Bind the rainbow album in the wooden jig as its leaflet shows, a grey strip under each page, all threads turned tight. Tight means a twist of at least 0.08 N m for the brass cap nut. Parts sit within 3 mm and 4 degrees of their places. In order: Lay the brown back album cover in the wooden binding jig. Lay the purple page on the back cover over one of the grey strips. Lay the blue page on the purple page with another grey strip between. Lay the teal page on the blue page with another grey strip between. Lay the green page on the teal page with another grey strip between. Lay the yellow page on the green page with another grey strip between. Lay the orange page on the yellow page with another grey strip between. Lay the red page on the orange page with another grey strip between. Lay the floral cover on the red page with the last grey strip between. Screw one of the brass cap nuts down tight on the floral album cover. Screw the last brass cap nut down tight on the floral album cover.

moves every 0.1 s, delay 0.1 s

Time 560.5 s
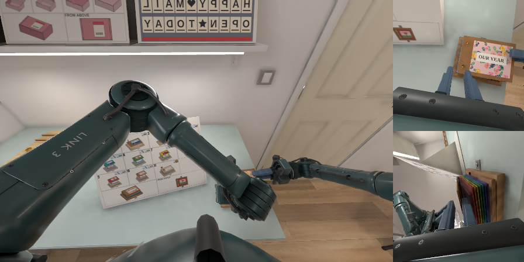C539 R557622327401516495516599500016e617562275 L527612308499587550600500502024e467532312 E504539

R517500501 L472477508499489497500e472483505
R521500501 L463469511499484496500
R521496501 L458465512499482496500
R518491500 L457464511499482496500
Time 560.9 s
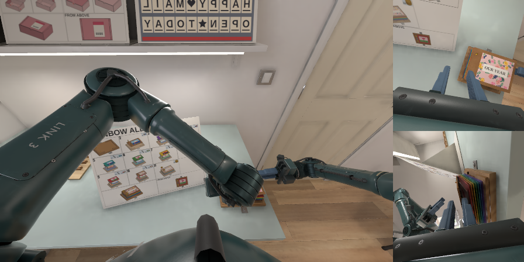C539 R565621327401516495516599500016e617562274 L514602312495587549598495520036e451524314 E504539

R512483498500500501500 L457464511499482496500
R506476494500500502500e511482490 L457464512499482496500
R501469485500500504500 L457465512498482496500
R499464476500501506500 L457465511498482496500
